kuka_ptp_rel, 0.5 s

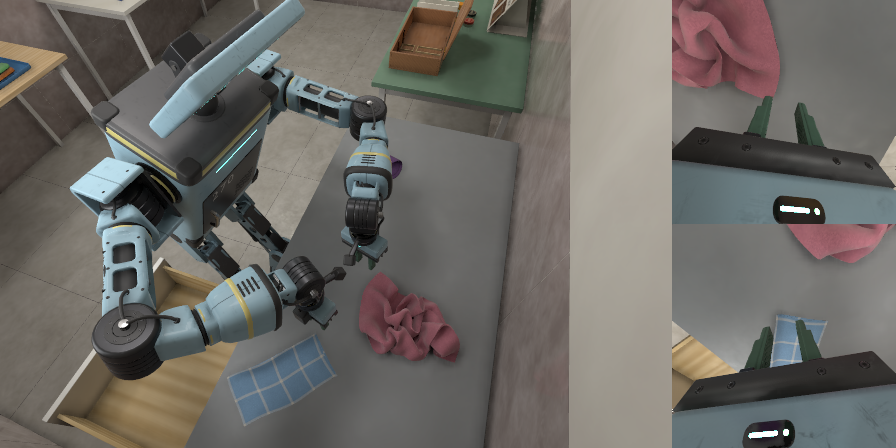R joints 125 45 -110 109 89 -74 -16, 489 -218 930, 8 -1 -100, 98 -18 8, 33. L joints 110 8 -91 81 83 -87 -28, 523 -16 928, 7 -1 -100, -98 19 -7, 33. Torso joints 436. Base. Camera 705 -457 1792, -30 49 -82, 88 47 -4

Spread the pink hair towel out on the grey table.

R: PTP_REL {A1 -3.86, A2 -13.82, A3 3.78, A4 -21.38, A5 5.79, A6 -2.27, A7 -29.54}
R: GRIP(41.9)
L: PTP_REL {A1 -0.37, A2 -1.63, A3 1.03, A4 -9.44, A5 1.69, A6 -1.28, A7 -3.08}
L: GRIP(42.4)
